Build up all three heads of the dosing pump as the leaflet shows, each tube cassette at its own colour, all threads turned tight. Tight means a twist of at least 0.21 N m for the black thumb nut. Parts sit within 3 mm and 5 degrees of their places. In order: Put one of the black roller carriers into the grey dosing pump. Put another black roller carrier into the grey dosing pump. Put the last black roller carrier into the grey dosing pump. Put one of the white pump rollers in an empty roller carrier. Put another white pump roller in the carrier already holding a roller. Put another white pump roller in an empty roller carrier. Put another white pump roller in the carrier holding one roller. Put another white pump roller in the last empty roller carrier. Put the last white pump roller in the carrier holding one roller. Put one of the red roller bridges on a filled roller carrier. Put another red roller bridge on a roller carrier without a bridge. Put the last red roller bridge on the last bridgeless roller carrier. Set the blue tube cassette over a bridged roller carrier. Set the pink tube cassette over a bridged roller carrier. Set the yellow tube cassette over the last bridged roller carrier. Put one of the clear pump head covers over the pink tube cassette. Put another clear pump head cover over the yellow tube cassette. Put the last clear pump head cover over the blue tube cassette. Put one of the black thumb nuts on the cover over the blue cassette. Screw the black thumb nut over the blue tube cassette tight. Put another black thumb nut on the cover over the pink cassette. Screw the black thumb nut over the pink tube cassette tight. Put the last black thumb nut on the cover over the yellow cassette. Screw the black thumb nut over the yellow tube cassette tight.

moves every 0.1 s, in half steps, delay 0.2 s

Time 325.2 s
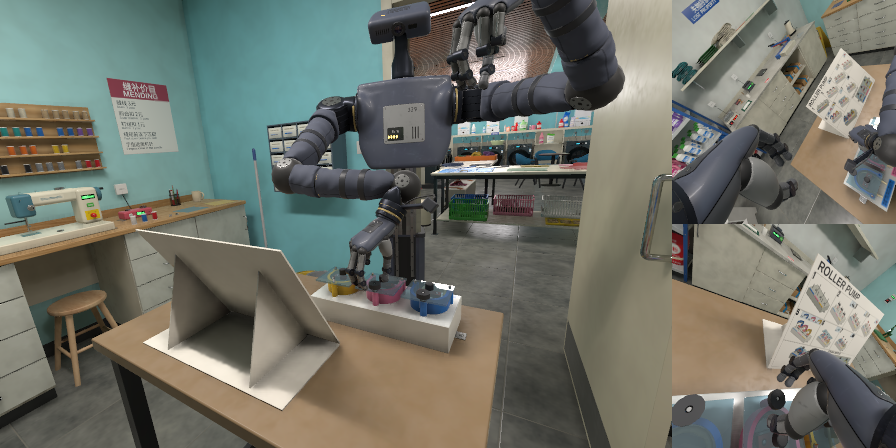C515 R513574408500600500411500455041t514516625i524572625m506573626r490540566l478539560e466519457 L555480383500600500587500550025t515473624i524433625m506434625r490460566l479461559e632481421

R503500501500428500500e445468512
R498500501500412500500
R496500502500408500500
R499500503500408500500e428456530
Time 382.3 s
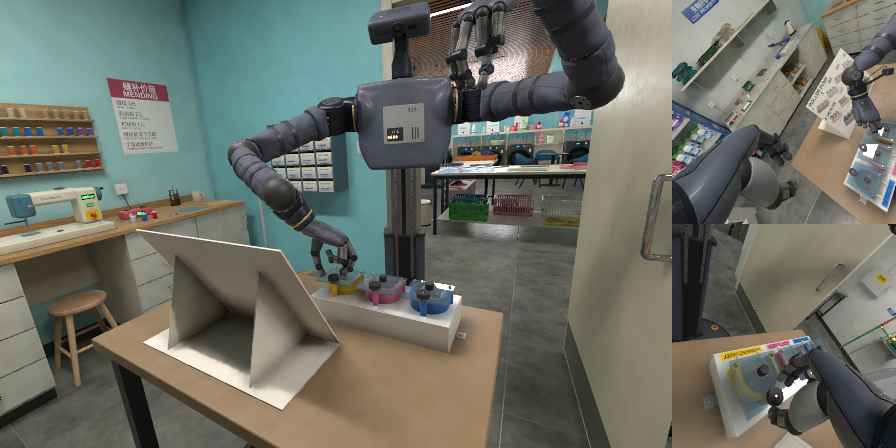C515 R492574422501600500593499536036t515521625i523572626m507573625r491540566l479539559e435505476 L555480383500600500587500549025t515473624i524433625m506434625r490460566l479461559e633481421

R500502500501402502500e558494434
R499500498499402503500
R497500499499402503500
R498502501499406503500
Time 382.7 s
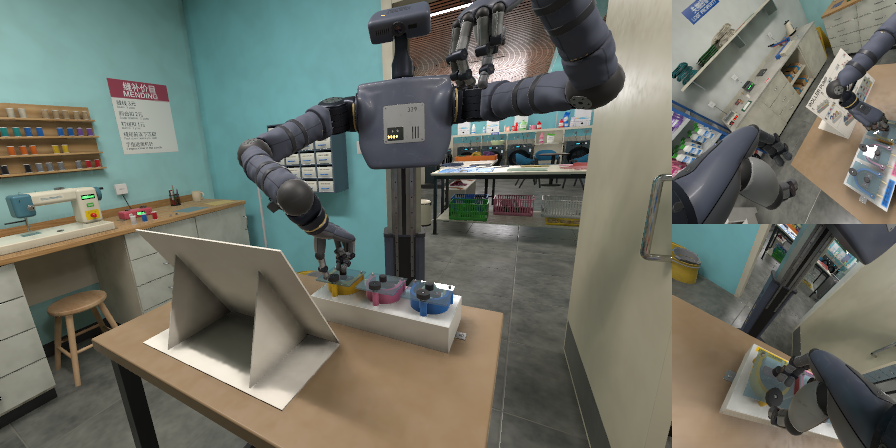C515 R492574422501600500546499589036t515521625i523572626m507573625r491540566l479539559e447504462 L555480383500600500587500549025t515473624i524433625m506434625r490460566l479461559e633481421

R500512500499438503500e533494473
R500524500e518502488
R497520499501496502500
hold
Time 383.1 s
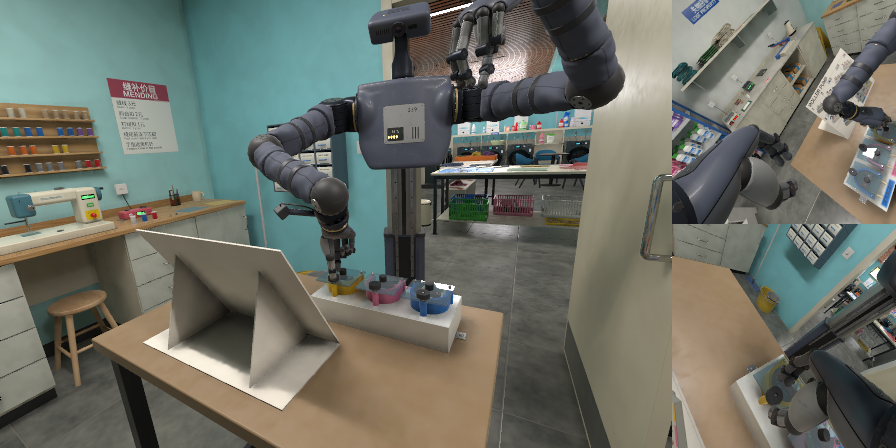C515 R492576422501600500502500600036t515521625i523572626m507573625r491540566l479539559e454504457 L556480383500600500587500549025t515473624i524433625m506434625r490460566l479461559e633481421

R498502501
Rt500504500i500496500m500496500
Rt500506500i500494500m500495500
Rm500495500
